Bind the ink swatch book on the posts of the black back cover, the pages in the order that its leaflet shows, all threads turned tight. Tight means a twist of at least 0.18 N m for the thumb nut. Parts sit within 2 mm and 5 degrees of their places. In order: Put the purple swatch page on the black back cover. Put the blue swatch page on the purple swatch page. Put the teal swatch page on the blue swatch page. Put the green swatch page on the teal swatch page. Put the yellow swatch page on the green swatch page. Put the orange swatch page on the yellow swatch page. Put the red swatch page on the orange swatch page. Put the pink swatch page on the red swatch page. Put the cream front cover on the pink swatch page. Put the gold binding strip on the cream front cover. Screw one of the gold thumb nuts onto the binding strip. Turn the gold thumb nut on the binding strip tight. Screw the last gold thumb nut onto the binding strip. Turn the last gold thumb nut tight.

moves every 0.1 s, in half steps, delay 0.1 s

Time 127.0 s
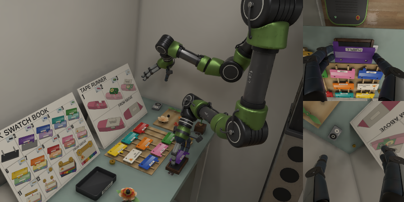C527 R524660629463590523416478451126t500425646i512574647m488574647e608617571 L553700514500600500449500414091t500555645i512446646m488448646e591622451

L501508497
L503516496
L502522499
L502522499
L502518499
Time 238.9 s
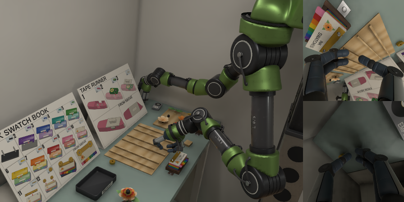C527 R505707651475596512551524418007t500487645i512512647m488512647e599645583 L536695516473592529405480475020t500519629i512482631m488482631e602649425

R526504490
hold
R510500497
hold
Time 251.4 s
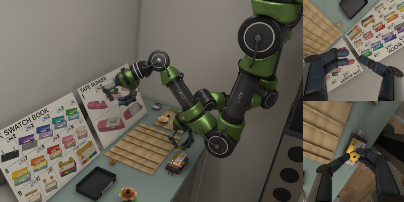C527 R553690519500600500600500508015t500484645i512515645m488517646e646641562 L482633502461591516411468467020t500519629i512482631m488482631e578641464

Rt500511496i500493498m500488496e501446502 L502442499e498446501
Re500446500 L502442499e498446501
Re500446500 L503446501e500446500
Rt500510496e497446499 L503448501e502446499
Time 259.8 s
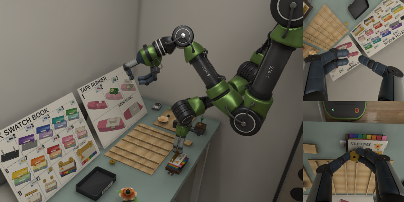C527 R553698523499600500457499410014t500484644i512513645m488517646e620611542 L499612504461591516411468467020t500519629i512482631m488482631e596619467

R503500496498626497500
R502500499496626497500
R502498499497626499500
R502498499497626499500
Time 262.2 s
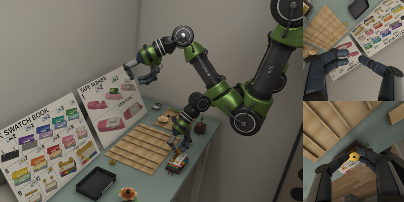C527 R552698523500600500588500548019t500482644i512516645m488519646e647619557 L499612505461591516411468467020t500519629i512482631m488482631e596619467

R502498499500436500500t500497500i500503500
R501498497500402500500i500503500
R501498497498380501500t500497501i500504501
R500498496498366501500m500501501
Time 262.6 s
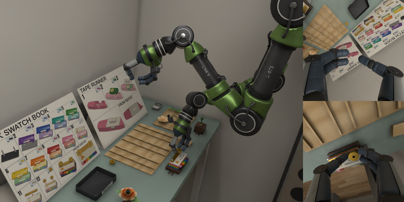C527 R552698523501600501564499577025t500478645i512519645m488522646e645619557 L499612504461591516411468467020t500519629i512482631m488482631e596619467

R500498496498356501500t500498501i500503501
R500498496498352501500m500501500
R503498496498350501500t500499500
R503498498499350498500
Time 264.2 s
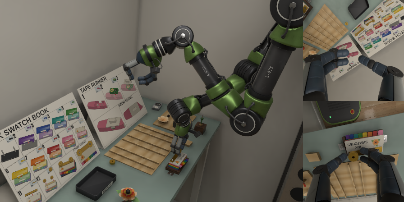C527 R553698523500600498456499410030t500476645i512524646m488523646e617609542 L499612504461591516411468467020t500519629i512482631m488482631e596619466

R501498506502350503500
R500500504502350503500
R497500504502350503500
R497498504502348503500
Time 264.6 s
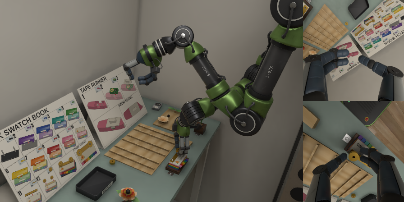C527 R553698523501600499539498408030t500476645i512524646m488523646e630615546 L499612504461591516411468467020t500519629i512482631m488482631e596619467

R498498501500350504500
R498498501500364504500
R498498501498382505500
R497496499498420505500
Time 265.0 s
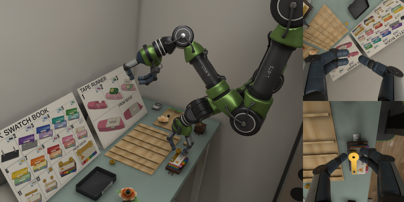C527 R553698523502600500594498466030t500476645i512524646m488523646e642618553 L499612504461591516411468467020t500519629i512482631m488482631e596619467

R498496501498456505500
hold
R500500500
hold
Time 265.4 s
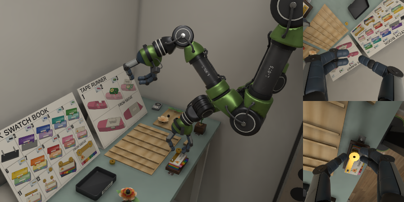C527 R552698524500600500600500493030t500476645i512524646m488523646e646619555 L499612504461591516411468467020t500519629i512482631m488482631e596619467

hold
Rt500507500i500494500m500494500
R503500498500502500500t500512500i500488500m500489500
Rm500489500
Rt500502499i500499499m500499499
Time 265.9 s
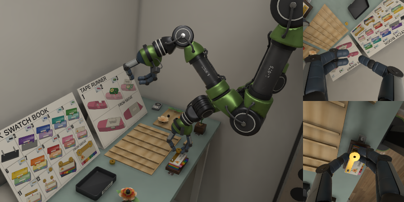C527 R552698523500600500600500493020t500482646i512519647m488519647e646619555 L499612504461591516411468467020t500519629i512482631m488482631e596619467

Rt500506496i500498497m500496497
R502500499500504500500t500512494i500494496m500492496
R502498499500524500500i500493497
R502498499500550500500t500512496i500491498m500490497
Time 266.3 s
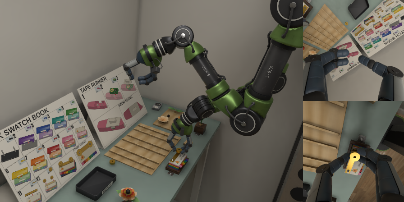C527 R552698523500600500600500492017t500483645i512517645m488518646e646619555 L499612504461591516411468467020t500519629i512482631m488482631e596619467

R502500499500580500500t500511496
R502500499500602500500i500492498
R503500501500616500500
R503498501500622500500
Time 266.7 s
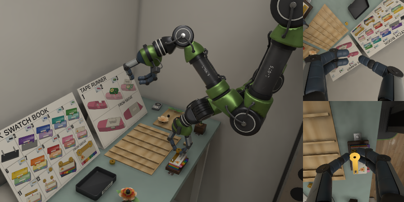C527 R552698523500600499586499449016t500484644i512516646m488518646e642618553 L499612505461591516411468467020t500519629i512482631m488482631e596619467

R503498501502622499500
R502498499502622499500
R502498499502622499500
R502498499502624499500
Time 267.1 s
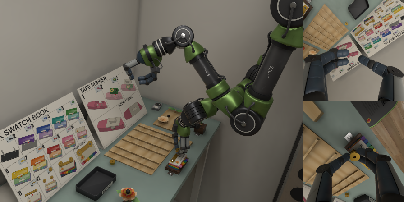C527 R553698524500600499533499406016t500484644i512516646m488518646e632616547 L499612504461591516411468467020t500519629i512482631m488482631e596619467

R502498499501624497500
R502498499501622497500
R503498498501622497500
R503498498501622497500
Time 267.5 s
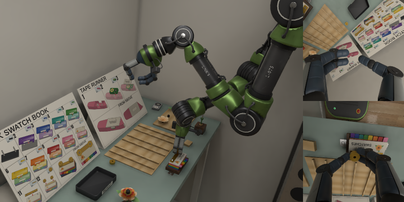C527 R553698523499600499472499404016t500484645i512516646m488517646e621611542 L499612504461591516411468467020t500519629i512482631m488482631e596619467

R503498498499622498500
R503498501499622498500
R503498501499622498500
R503498501499624498500
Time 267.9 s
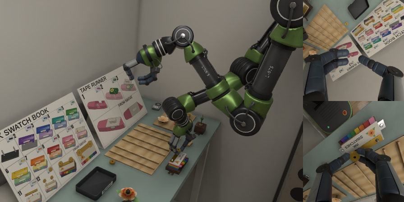C527 R553698523499600500413499451016t500484644i512516646m488518646e612607542 L499612504461591516411468467020t500519629i512482631m488482631e596619467

R504500500499624498500
R503500498499624498500
R504500500497622499500
R503498501497622499500
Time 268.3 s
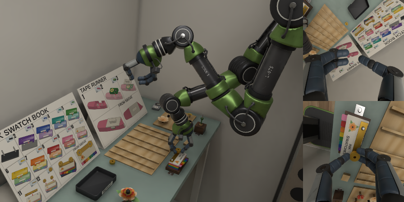C527 R553698523500600501401500510016t500484644i512516646m488518646e612608547 L499612504461591516411468467020t500519629i512482631m488482631e596619466

R503498501497622499500
R502498499497624499500
R502500499498624501500
R502500499498624501500
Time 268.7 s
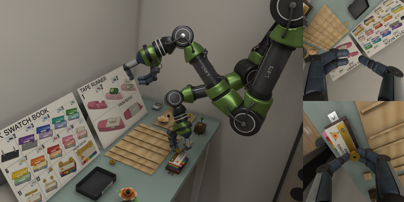C527 R553698522500600501437500578016t500484645i512516646m488518646e620612552 L499612504461591516411468467020t500519629i512482631m488482631e596619466

R503500501498624501500m500489496
R503498501498624501500
R503498501498622501500
R503500501498622501500
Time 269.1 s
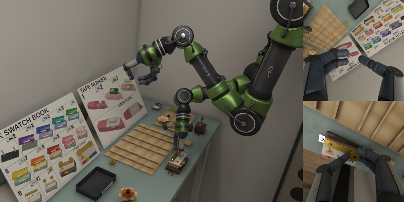C527 R552698523501600501502499600016t500484645i512516646m488517646e632616555 L499612504461591516411468467020t500519629i512482631m488482631e596619466

R503500501499622503500
R503500501499622503500
R503498501499610503500
R502498499497592504500t500508497i500495498m500492497
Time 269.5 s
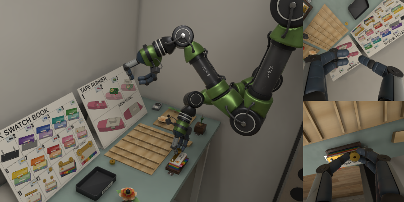C527 R552699523502600501566498575016t500484645i512516646m488517646e643619556 L499612504461591516411468467020t500519629i512482631m488482631e596619467

R502498499499560503500t500503499i500498499m500497499
R502498499499532503500t500499500i500501500m500501500
Rt500498500i500502500m500502500
R503498498501500502500t500497500i500503500m500503500
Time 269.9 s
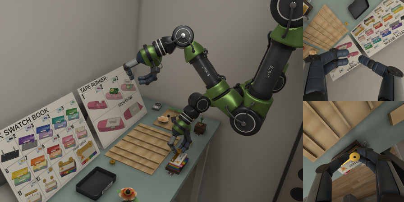C527 R552698523501600500587500549019t500482645i512517646m488519646e646619557 L499612505461591516411468467020t500519629i512482631m488482631e596619467

R503496498501470502500t500496500i500504500m500504500
R503496498500436500500t500497500m500502500
R502496499500402500500t500497500i500503500m500501500
R502498499498380501500m500501500
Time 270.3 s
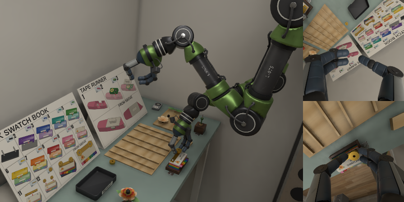C527 R553698523501600501576499565026t500478645i512521646m488522646e646619557 L499612504461591516411468467020t500519629i512482631m488482631e596619467

R501498497498366501500t500498500i500502500
R501498497498356501500
R501496497498352501500t500499501
R502496499497350499500
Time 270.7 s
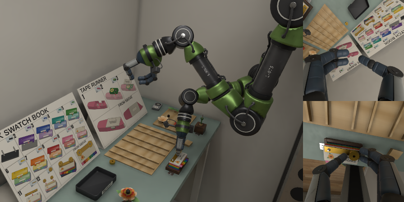C527 R553698523500600501509499600030t500476645i512523646m488523646e638618556 L499612505461591516411468467020t500519629i512482631m488482631e596619467

R503496501499350498500
R503498501499350498500
R505498502501350497500
R505498502501350497500
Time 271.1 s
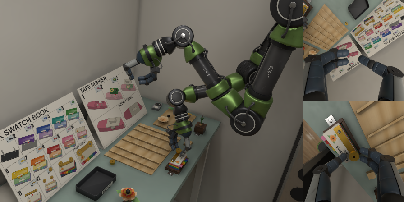C527 R553698522499600499431500572030t500476646i512523646m488523646e623613553 L499612504461591516411468467020t500519629i512482631m488482631e596619467

R505496502502350499500
R504496503502350499500
R505496504503350501500
R502498503504350500500
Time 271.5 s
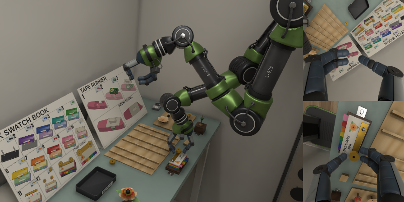C527 R553698523499600498400499495030t500476646i512523646m488523646e612608547 L499612504461591516411468467020t500519629i512482631m488482631e596619466

R503498505504350500500
R500498504503350501500
R502498503503350501500
R502498503502350503500
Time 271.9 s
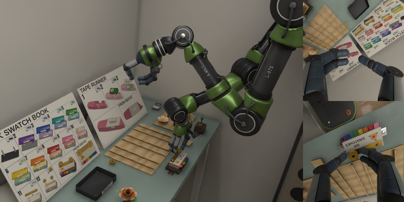C527 R553698523501600498439499421030t500476646i512523646m488523646e614608542 L499612504461591516411468467020t500519629i512482631m488482631e596619466

R501498502502350503500
R499498503502350503500
R501498502502350503500
R499498503502350503500
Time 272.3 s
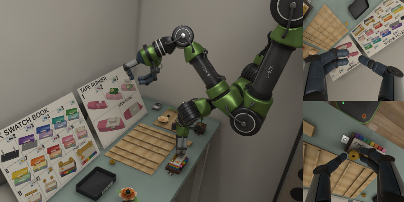C527 R553698523501600499520499402030t500476646i512523646m488523646e626613544 L499612504461591516411468467020t500519629i512482631m488482631e596619467

R500498500500350504500
R500498500499352503500
R500498500498364505500
R498498501498382505500
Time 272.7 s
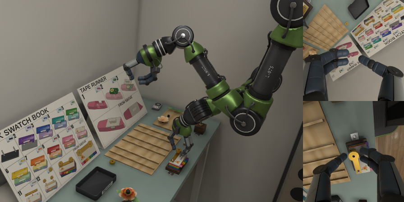C527 R553698523502600500581498442030t500476646i512523646m488523646e639618551 L499612504461591516411468467020t500519629i512482631m488482631e596619467

R497498499498418505500
hold
hold
R502498499
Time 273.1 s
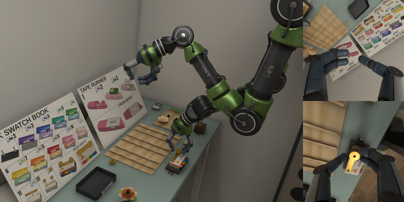C527 R552698523501600500600499493030t500476646i512523646m488523646e646619555 L499612505461591516411468467020t500519629i512482631m488482631e596619467

hold
hold
Rt500508500i500494501m500494501
R503498501500502500500t500512500i500489501m500489501
Rt500506499i500489500m500489500
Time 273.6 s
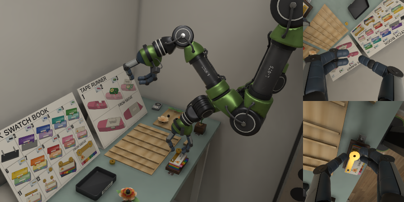C527 R552698523500600500600500494027t500477646i512522646m488522647e646619555 L499612504461591516411468467020t500519629i512482631m488482631e596619467

Ri500497499m500494499
R502500499t500507497i500496498m500496498
R502500499498504501500t500514495i500494497m500494497
R502500499498524501500t500518493i500490496m500490496
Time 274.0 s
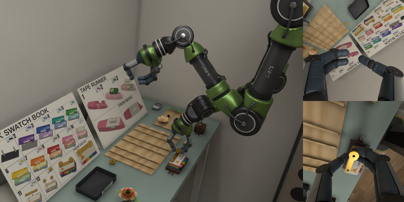C527 R552698523500600500600500493017t500482646i512516647m488516647e646619555 L499612504461591516411468467020t500519629i512482631m488482631e596619467

R503500501498550501500t500515494i500489496
R503500501500580500500m500489496
R503500501500602500500
R503500501502616499500i500489496
